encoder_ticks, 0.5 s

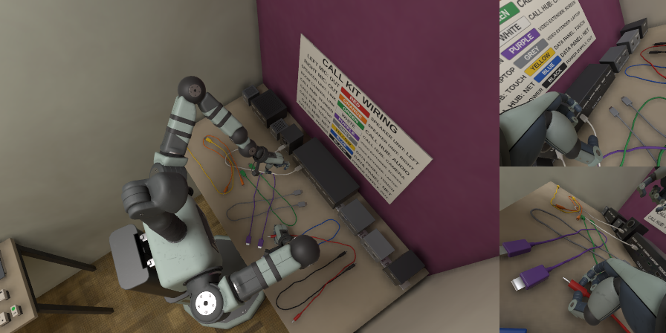R joints 100 -4 3 105 -37 9 -64, 348 -24 0, -24 10 -96, 37 93 0, 5, tips 15 26 90, 16 48 92, 6 38 52, -8 36 47. L joints 134 41 21 129 15 22 -28, 456 176 171, -3 -22 -97, -99 14 0, 32, tips 13 -10 92, 13 -72 96, 5 -36 63, -9 -34 55. Torso joints 812. Base. Camera 238 -322 1411, 9 41 -91, 91 -39 -9
3184,2008,2084,3247,1623,2148,1321,5,15,26,90,16,48,92,6,38,52,-8,36,47,3567,2513,2288,3513,2215,2301,1727,32,13,-10,92,13,-72,96,5,-36,63,-9,-34,55,812,0,0,2048

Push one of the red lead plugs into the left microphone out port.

3270,2031,2072,3338,1613,2164,1315,11,14,21,90,15,56,91,6,36,61,-8,34,54,3410,2436,2333,3399,2040,2078,1377,19,14,-17,90,14,-59,92,5,-36,62,-9,-33,55,812,0,0,2048
